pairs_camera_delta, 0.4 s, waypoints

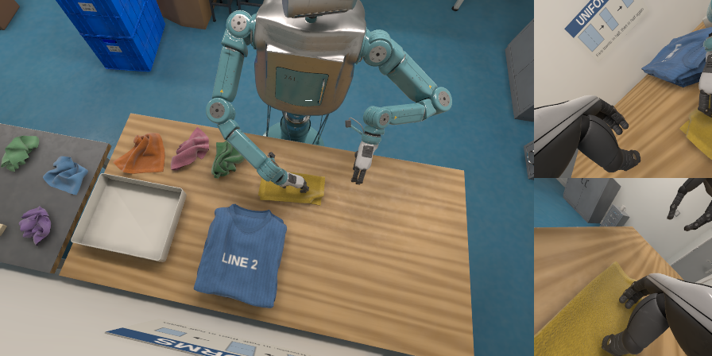R 114 40 1242, 1 37 93, 99 13 -6, 60, tips 15 9 124, 21 84 125, 4 84 125. L 330 -16 1077, -3 54 84, 19 -82 53, 40, tips 15 -19 124, 21 -74 125, 4 -74 125. Base. Camera 1982, -1 -37 -93

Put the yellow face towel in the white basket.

R: position x=+0 y=+4 z=+11 rotation rx=+0.0 ry=+0.0 rz=+0.0 grip=+1 thumb thumb_x=+0 thumb_y=+1 thumb_z=+0 index index_x=+0 index_y=+0 index_z=+0 middle middle_x=+0 middle_y=+0 middle_z=+0 | L: position x=+0 y=+0 z=+0 rotation rx=+0.1 ry=+0.3 rz=+0.6 grip=-1 thumb thumb_x=+0 thumb_y=+0 thumb_z=+0 index index_x=+0 index_y=+0 index_z=+0 middle middle_x=+0 middle_y=+0 middle_z=+0 | base forward=+0 left=+0 turn_left=+0.0
